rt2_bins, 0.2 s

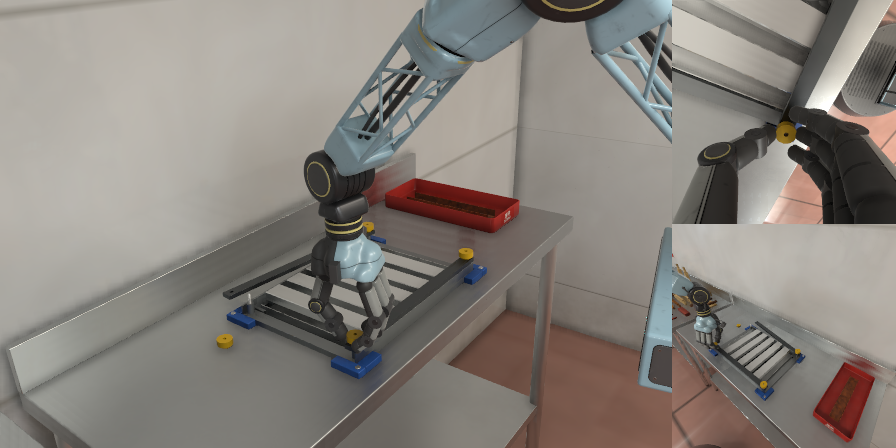R 608 182 66, -4 0 -100, -99 -16 4, 24, tips 0 -22 176, 30 15 177, 0 25 179, -30 17 177. Camera 169 1003 665, 45 -80 -40, -88 -47 -5

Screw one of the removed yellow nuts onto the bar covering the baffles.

0 128 127 128 126 128 74 240 128 129 128 128 128 128 128 127 129 128 128 128
